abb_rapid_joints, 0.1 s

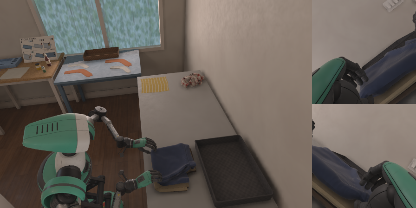R joints 67 58 -80 137 -23 -62 88, 527 -67 67, 70 20 -69, 67 18 72, 31, tips 15 24 125, 21 69 125, 4 69 125, -13 70 122, -28 72 109. L joints 46 69 -59 140 -23 -53 86, 524 134 66, 70 -16 -70, -68 16 -72, 31, tips 15 -24 125, 21 -70 125, 4 -70 125, -12 -70 121, -28 -72 110. Torso joints 147. Base. Camera 506 -765 1173, 6 78 -62, 99 -12 -6
T_ROB_R: MoveAbsJ [67.2,57.9,-80.1,136.7,-22.8,-62.0,88.2], vmax, fine, tool0;
T_ROB_R: g_MoveTo 30.6;
T_ROB_R: Set_thumb [14.8,23.8,124.6];
T_ROB_R: Set_index [20.9,69.4,125.3];
T_ROB_R: Set_middle [3.9,69.3,124.9];
T_ROB_R: Set_ring [-12.6,70.1,122.0];
T_ROB_R: Set_little [-27.9,71.6,109.3];
T_ROB_L: MoveAbsJ [46.2,68.8,-58.6,139.9,-22.8,-52.8,86.0], vmax, fine, tool0;
T_ROB_L: g_MoveTo 30.8;
T_ROB_L: Set_thumb [15.0,-23.8,124.5];
T_ROB_L: Set_index [20.9,-69.5,125.3];
T_ROB_L: Set_middle [4.2,-69.7,125.4];
T_ROB_L: Set_ring [-12.4,-69.9,121.5];
T_ROB_L: Set_little [-27.6,-71.7,109.6];
Set_torso [147.2];
Set_base [0.0,0.0,0.0];

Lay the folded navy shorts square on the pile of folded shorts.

T_ROB_R: MoveAbsJ [67.1,58.1,-80.1,137.3,-23.0,-62.4,88.1], vmax, fine, tool0;
T_ROB_R: g_MoveTo 30.3;
T_ROB_R: Set_thumb [14.7,24.1,124.6];
T_ROB_R: Set_middle [3.9,69.8,124.9];
T_ROB_R: Set_ring [-12.6,70.1,121.9];
T_ROB_R: Set_little [-28.2,71.1,109.3];
T_ROB_L: MoveAbsJ [46.0,69.2,-58.5,140.5,-23.2,-53.1,86.2], vmax, fine, tool0;
T_ROB_L: g_MoveTo 30.5;
T_ROB_L: Set_thumb [15.0,-23.5,124.4];
T_ROB_L: Set_index [20.8,-70.3,125.3];
T_ROB_L: Set_middle [4.3,-70.0,125.7];
T_ROB_L: Set_ring [-12.9,-69.4,121.9];
T_ROB_L: Set_little [-27.5,-71.9,109.6];
Set_base [-5.3,0.0,0.0];
